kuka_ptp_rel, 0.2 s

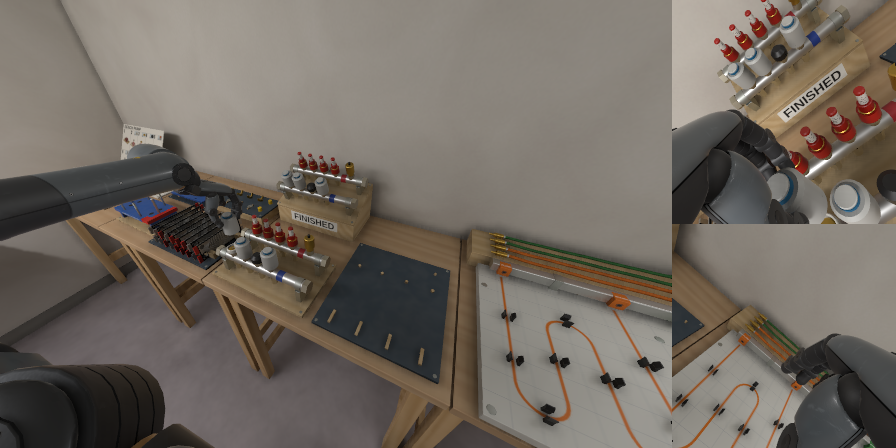R joints 75 138 -42 133 121 -69 27, 401 -364 404, -1 0 -100, 100 0 -1, 96, tips 17 -13 122, 29 106 123, 6 107 125, -18 107 121. L joints 108 120 -113 110 99 -47 4, 509 522 213, 0 -1 -100, -100 7 0, 36, tips 17 -20 123, 26 -72 125, 6 -72 125, -13 -42 57. Torso joints 663. Base. Head 22 36. Camera 131 33 574, 75 30 -58, 37 -93 0

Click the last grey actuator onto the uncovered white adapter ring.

L: PTP_REL {A1 -2.23, A2 -0.19, A3 -2.20, A4 -0.96, A5 0.73, A6 4.08, A7 -2.40}
L: GRIP(20.8)
